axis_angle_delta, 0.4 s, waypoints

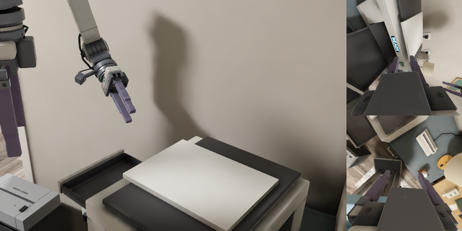R 524 -313 425, 0 0 -100, 0 -100 0, 80. L 756 52 265, 24 -83 -51, 16 -48 86, 31. Camera 597 -822 673, 28 86 -42, 95 -30 2

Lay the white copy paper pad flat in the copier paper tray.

right position: 0.0 0.0 0.0; rotation: -0.99 0.14 -0.06 0.1
left position: 5.7 -4.7 -6.1; rotation: -0.80 -0.39 0.46 31.1
